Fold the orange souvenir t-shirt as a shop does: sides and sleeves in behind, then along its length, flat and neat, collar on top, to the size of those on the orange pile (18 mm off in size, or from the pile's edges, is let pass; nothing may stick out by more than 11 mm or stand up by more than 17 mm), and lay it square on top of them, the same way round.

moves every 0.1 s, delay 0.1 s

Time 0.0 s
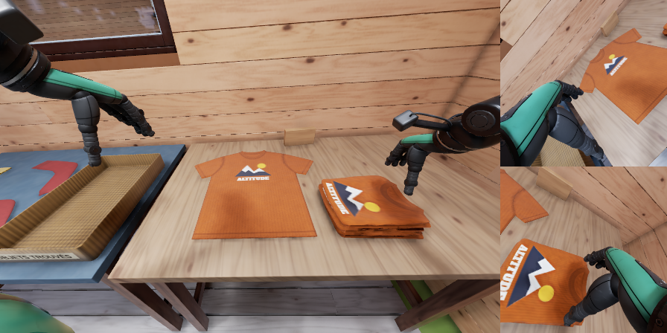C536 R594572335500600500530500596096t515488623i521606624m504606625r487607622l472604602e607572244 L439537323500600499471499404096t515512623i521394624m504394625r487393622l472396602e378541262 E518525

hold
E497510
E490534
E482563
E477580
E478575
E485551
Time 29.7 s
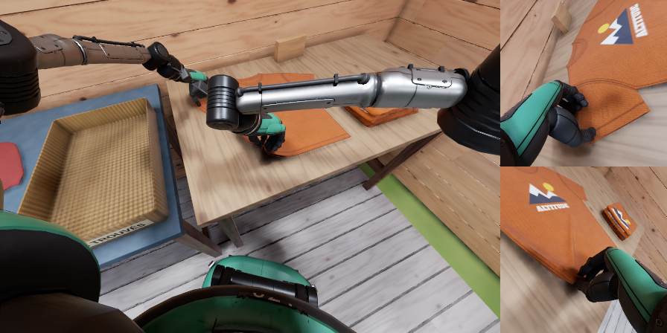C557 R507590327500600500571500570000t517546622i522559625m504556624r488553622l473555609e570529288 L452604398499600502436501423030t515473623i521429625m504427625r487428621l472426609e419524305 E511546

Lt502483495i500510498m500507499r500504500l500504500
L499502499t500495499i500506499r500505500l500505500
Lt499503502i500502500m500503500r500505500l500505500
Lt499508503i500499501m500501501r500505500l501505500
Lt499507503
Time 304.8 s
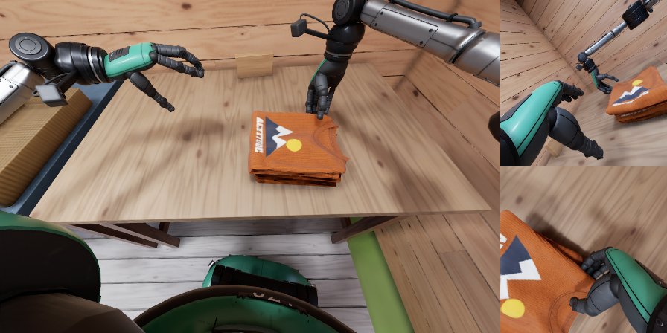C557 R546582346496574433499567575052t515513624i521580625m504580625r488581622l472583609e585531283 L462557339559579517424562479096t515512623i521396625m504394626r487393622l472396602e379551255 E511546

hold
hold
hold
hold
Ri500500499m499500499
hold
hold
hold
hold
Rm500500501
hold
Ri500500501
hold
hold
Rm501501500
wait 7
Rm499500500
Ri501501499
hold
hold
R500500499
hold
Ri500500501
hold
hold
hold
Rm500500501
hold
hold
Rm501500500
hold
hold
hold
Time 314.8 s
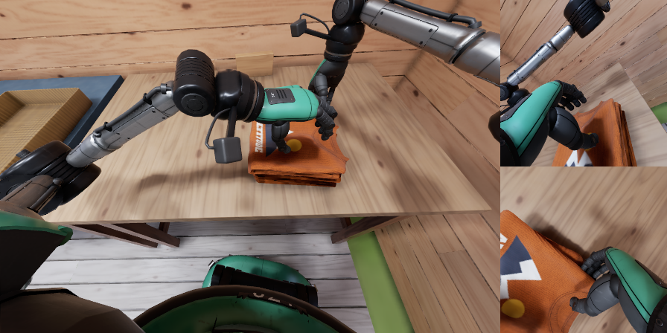C557 R545582346496574433498567574052t515513624i520580625m504580625r488581622l472583609e585531283 L531566303538592509409539486056t515488625i521418625m504417625r488418621l473416609e416567293 E511546

L525514470t500497500i500505500m500505500r500505500l500504500
Rm499501501 L522516467t500496500i500505500m500505500r500505500l500504500
Ri501500500 L519519466t500493500i500505500m500505500r500505500l500504500
L515521471t500496500i500505500m500505500r500505500l500504500
L510523478500500501500t500496500i500505500m500505500r500505500l500504500e508512493
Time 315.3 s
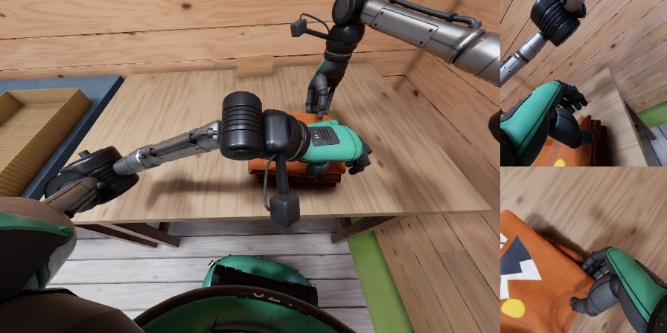C557 R545582346496574433498567574053t515513624i521580625m504581625r488581622l472583609e585531283 L543575288537592509408538486041t515482625i521425625m504425625r488425622l473423609e427575292 E511546

L506525487t500496500i500504500m500505500r500505500l500504500
L503528493t500496500i500504500m500505500r500505500l500504500
L501531497t500495500i500504500m500504500l500504500
L500531499t500495500i500504500m500504500r500503500l500504500
Rm501500500 L500528500t500495500l500504500
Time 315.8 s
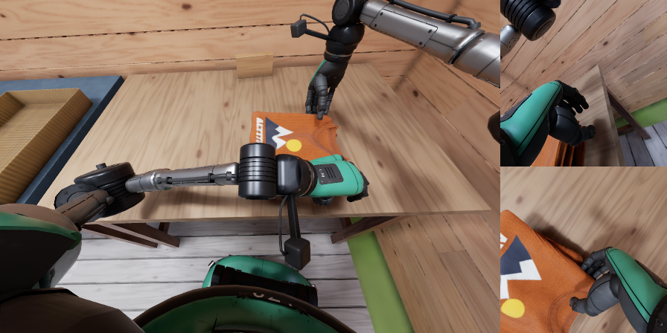C557 R546582346496574433499567574052t515513624i521580625m504581625r488581622l472583609e585531283 L545588283536593509408537486029t515476625i521432625m504432625r488432621l472429609e425581287 E511546

L500523499t500492498i500504499m500503499r500502500l500503500
L500515499t500499500i501500500m500501500r499500500l500501500
L500509500t500496499i500502500m500501500r500501500l500501500
L500504501t501489497i500505499m500503499
L500502502t500501500i500499500m499500500r500501500
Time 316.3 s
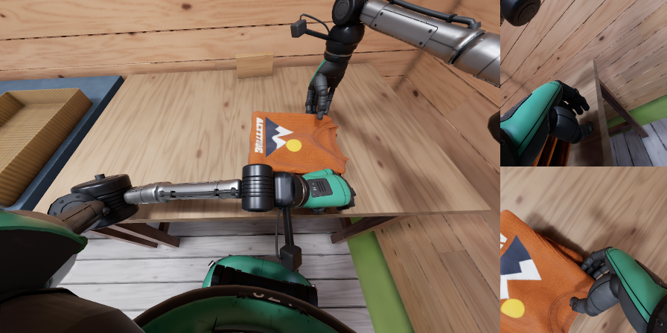C557 R546582346496574433499567574052t515513624i521580625m504580625r488581622l472583609e585531283 L545597283536593509408537486020t515470624i521435625m504435625r487434621l472432609e423583284 E511546

L500501503i500499500m500499500
L500501503t499507502i500497501m500499501
L500501503
Ri500500501m499500500 L500500503
L499500503
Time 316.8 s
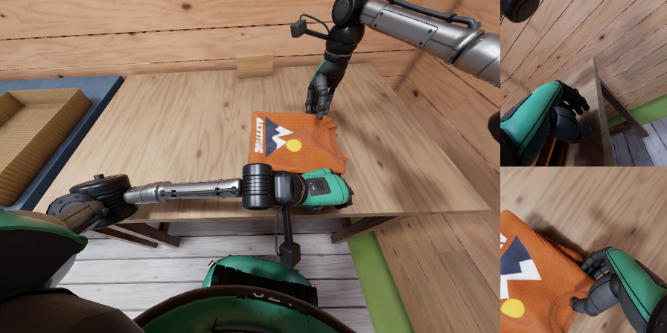C557 R546582346496574433499567574052t515513624i521580625m504580625r488581622l472583609e585531283 L545598284536593509408537486021t515471624i521435625m504435626r487435621l472432609e423582284 E511546

L499499502
Ri499499500
hold
Ri499498499
Ri500498499 Ll498500500
Ri500498499m501499500
Ri501498500 Ll497500500
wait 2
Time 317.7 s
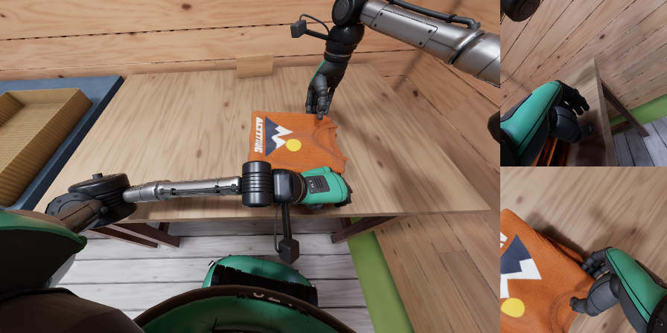C557 R546582346496574433498567574052t515513624i521580625m504581625r488581622l472583609e585531283 L545598285536593509408537487021t515471624i521435625m504435626r487435621l473433609e423582284 E511546

Ll497499500
L500500501
Ll496499500
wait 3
Ll495499500
Ri499500500m499498500
Ll495499500
L500500502
L500500503
L500500504l496499501
R500500499i501500500 L500500505
R500499499 L500500506
Rm501498499 L500500506
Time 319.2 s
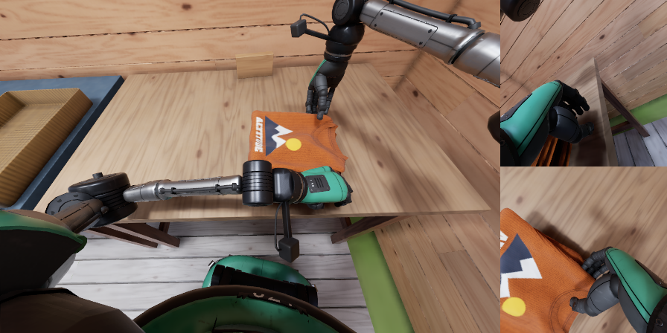C557 R545582346496575433498567575053t515513624i521581625m503580625r488581622l472583609e585531284 L545598286536593509408537487021t515471624i521435625m504435626r487435621l474433609e423582285 E511546

R499499499 L500500505
R499499499i500498500 L500500505l495498500
Ri500497500m500501500 L501500505
Ri500496500m500502501 L502500505
R499500499i500495500 L502500505l493498501
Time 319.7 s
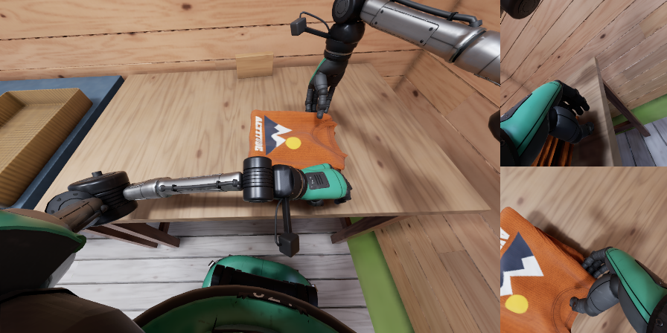C557 R545581346496575434499566575053t515513624i521583625m504579624r488581622l472583609e585531284 L546598287536593509408537487021t515471624i521435625m504435626r487435621l475433609e423581286 E511546

R499500499 L502500505
L503500504l493500500
Ri499499500 L503500503l495501500
hold
L500500502
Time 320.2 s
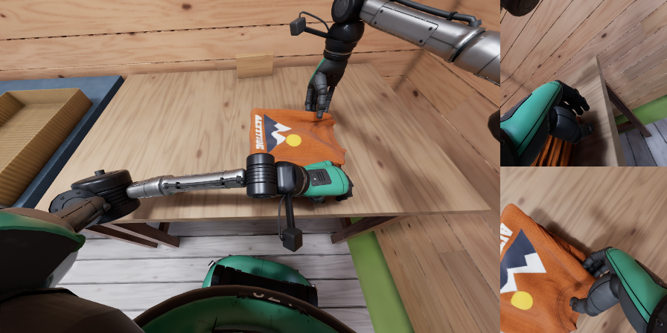C557 R545581346496574433498567574051t515513624i521579625m504580625r488581622l472583609e584531284 L547598289536593509408537487021t515471624i521435625m504435626r487435621l470433609e425581286 E511546

Rm499501500 L500500502500500500500l497500500
Ri500501500 Ll497501500
hold
Ll496501500
hold
Ri501500500
hold
R499500499i501501500
R499500498
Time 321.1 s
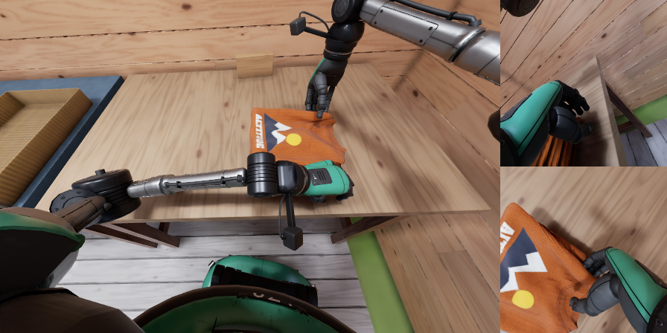C557 R545581346496574433499567575052t515513624i521580625m504580625r488581622l472583609e584531284 L547598289536593509408537487021t515471624i521435625m504435626r487435621l470434609e425581286 E511546

R500500497m501501501
R500501496
R500501496i500500501
R500501495
R500501494
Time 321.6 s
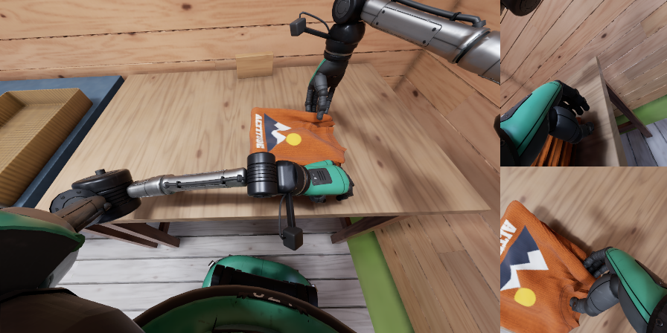C557 R545581344496575434498566575053t515513624i521581626m504581626r488581622l472583609e586531283 L547598289536593509408537487021t515471624i521435625m504435626r487435621l470434609e425581286 E511546

R500501494i500499500
R500501494m500499499
R500501494
R500501495
R500501496i499500499m499500500
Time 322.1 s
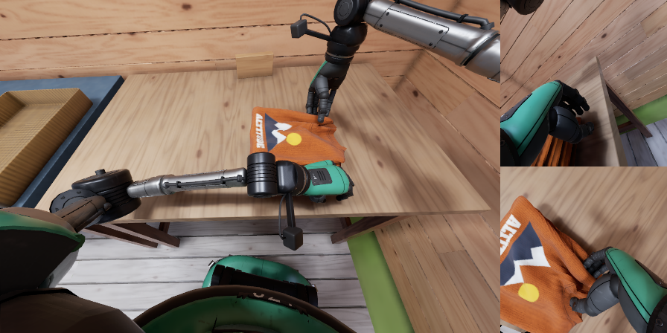C557 R545581342496575434499566575052t515513624i521580626m505580625r488581622l472583609e589531282 L547598289536593509408537487021t515471624i521435625m504435626r487435621l470434609e425581286 E511546

R500501496
hold
R500501498
Rm500501501
Ri501500500 Ll496499500
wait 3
Ri500499501 Ll496499501
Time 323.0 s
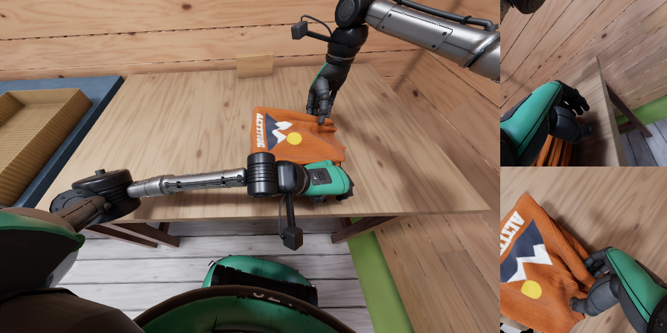C557 R545581341496575434499566575052t515513624i521580626m504580626r488581622l472583609e590531281 L547598289536593509408537487021t515471624i521435625m504435626r487435621l470434610e425581286 E511546

hold
Rm500501500
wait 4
Ll496499499
Ri500500499
hold
hold
Ll496500500
hold
R500500499
R500498499
R500497500
R500496500i500500501m501501500
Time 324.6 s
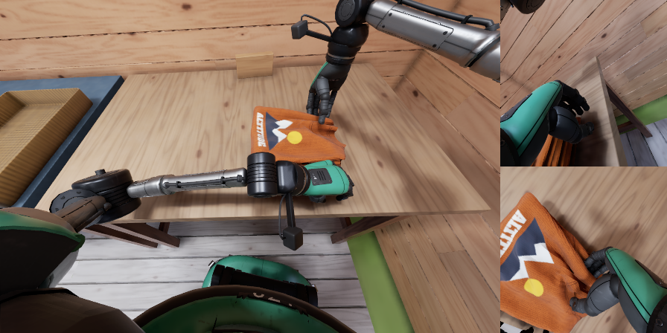C557 R545581340496574433499567574053t515513624i521580625m504581626r488581622l472583609e590531281 L547598289536593509408537487021t515471624i521435625m504435626r487435621l469434609e425581286 E511546

R500495500 Ll498500501
R500493500
R500493501m499499500
R500494502m499499500
R500495502
